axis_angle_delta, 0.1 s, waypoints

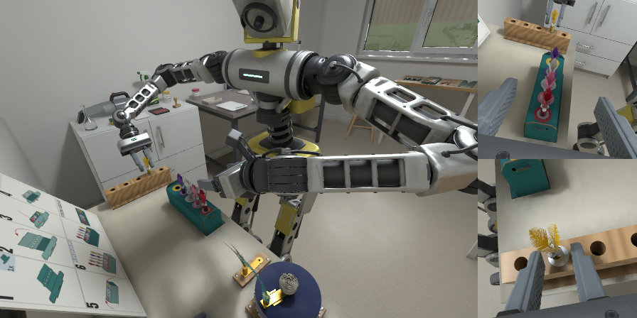R 382 -303 868, 1 67 -74, 100 -2 0, 28. L 349 106 1001, 1 -91 -42, -100 -2 0, 80. Base. Camera 601 463 1294, -58 -64 -50, -72 69 -4

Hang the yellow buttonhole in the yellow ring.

right position: 0.1 0.8 -0.9; rotation: -0.79 -0.40 -0.46 0.2
left position: 0.0 0.0 0.0
